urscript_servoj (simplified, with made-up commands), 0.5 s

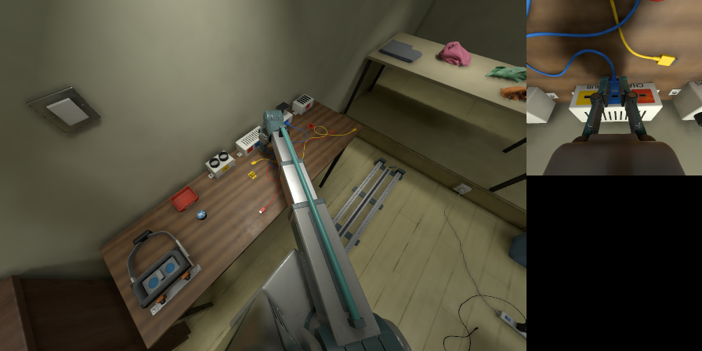R joints -57 89 129 129 8 -77 -34, 445 656 50, 0 25 -97, -100 0 0, 16. Torso joints 593. Base. Camera 4 219 768, 37 37 -85, 70 -71 0
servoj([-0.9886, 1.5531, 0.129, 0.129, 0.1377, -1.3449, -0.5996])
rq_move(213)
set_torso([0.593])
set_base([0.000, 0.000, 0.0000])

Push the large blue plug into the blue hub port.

servoj([-0.9943, 1.5527, 0.133, 0.133, 0.1379, -1.3437, -0.5954])
rq_move(255)
set_base([0.000, 0.000, 0.0003])
